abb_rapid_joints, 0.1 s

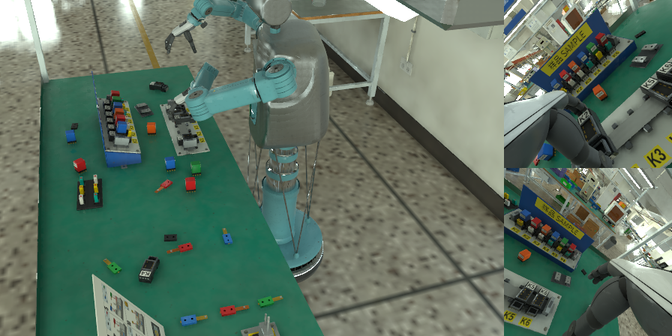R joints 69 75 -45 130 68 -85 49, 442 -319 1075, -1 0 -100, 100 0 -1, 96, tips 15 -12 123, 21 104 124, 4 105 125. L joints 75 -2 -93 97 33 -105 110, 425 -63 889, 0 1 -100, -97 -26 0, 82, tips 15 2 124, 21 -95 126, 4 -95 125. Torso joints 310. Base. Camera 269 1815 1993, -6 -80 -59, -100 5 3
T_ROB_R: MoveAbsJ [68.9,75.5,-44.6,130.3,67.8,-84.8,49.5], vmax, fine, tool0;
T_ROB_R: g_MoveTo 96.0;
T_ROB_R: Set_thumb [15.2,-11.6,123.2];
T_ROB_R: Set_index [21.1,104.4,124.3];
T_ROB_R: Set_middle [3.9,104.8,125.1];
T_ROB_L: MoveAbsJ [75.0,-1.8,-93.4,97.5,33.5,-105.1,109.7], vmax, fine, tool0;
T_ROB_L: g_MoveTo 81.9;
T_ROB_L: Set_thumb [15.4,1.7,124.4];
T_ROB_L: Set_index [21.5,-94.9,125.7];
T_ROB_L: Set_middle [4.4,-95.5,125.3];
Set_torso [309.7];
Set_base [0.0,0.0,0.0];

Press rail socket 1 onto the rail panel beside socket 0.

T_ROB_R: Set_thumb [15.3,-11.6,123.4];
T_ROB_R: Set_index [21.1,105.2,123.8];
T_ROB_R: Set_middle [3.9,104.9,125.1];
T_ROB_L: MoveAbsJ [71.9,-1.5,-96.0,95.0,29.9,-101.4,110.6], vmax, fine, tool0;
T_ROB_L: g_MoveTo 67.4;
T_ROB_L: Set_thumb [16.5,-21.3,124.7];
T_ROB_L: Set_index [20.8,-79.0,126.6];
T_ROB_L: Set_middle [4.7,-86.6,125.3];
Set_base [0.0,0.1,0.0];
